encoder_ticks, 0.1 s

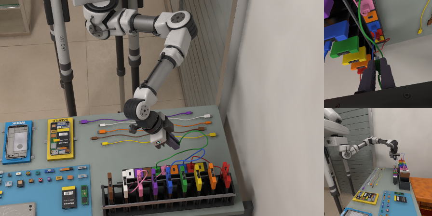R joints -48 112 98 100 -80 -98 -124, 791 109 223, 17 55 -82, -96 27 -2, 11. Torso joints 654. Base. Camera 1721 -283 1624, -60 22 -77, 31 95 3
1496,3318,3163,3185,1135,939,639,11,654,0,0,2048

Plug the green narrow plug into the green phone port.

1622,3303,3232,3016,1175,915,675,0,652,0,0,2048
